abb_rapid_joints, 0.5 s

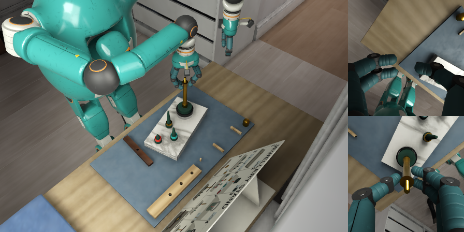R joints 102 17 -70 87 90 -93 -139, 392 112 204, 0 0 -100, -66 -75 0, 17, tips 0 -18 146, 12 16 146, -12 17 147. L joints 86 92 -71 117 -80 83 -5, 401 340 223, 1 0 -100, 65 -76 0, 26, tips 0 22 129, 12 -21 130, -12 -21 131. Torso joints 469. Base. Camera 915 -479 980, -45 45 -77, 73 69 -2
T_ROB_R: MoveAbsJ [102.2,17.3,-70.5,86.6,89.6,-92.5,-138.6], vmax, fine, tool0;
T_ROB_R: g_MoveTo 17.1;
T_ROB_R: Set_thumb [0.0,-17.6,145.6];
T_ROB_R: Set_index [11.5,16.4,146.4];
T_ROB_R: Set_middle [-11.5,16.8,146.6];
T_ROB_L: MoveAbsJ [86.3,92.2,-71.2,117.1,-79.9,83.3,-4.6], vmax, fine, tool0;
T_ROB_L: g_MoveTo 25.5;
T_ROB_L: Set_thumb [0.0,21.6,129.0];
T_ROB_L: Set_index [11.5,-21.3,130.3];
T_ROB_L: Set_middle [-11.5,-20.7,130.7];
Set_torso [468.8];
Set_base [0.0,0.0,0.0];

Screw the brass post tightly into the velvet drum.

T_ROB_R: MoveAbsJ [102.8,17.4,-71.1,87.1,89.8,-91.9,-168.2], vmax, fine, tool0;
T_ROB_R: Set_thumb [0.0,-17.0,145.6];
T_ROB_R: Set_index [11.5,16.0,146.3];
T_ROB_R: Set_middle [-11.5,16.9,146.5];
T_ROB_L: g_MoveTo 25.0;
T_ROB_L: Set_thumb [0.0,21.2,129.0];
T_ROB_L: Set_index [11.5,-21.0,131.1];
T_ROB_L: Set_middle [-11.5,-20.6,130.8];
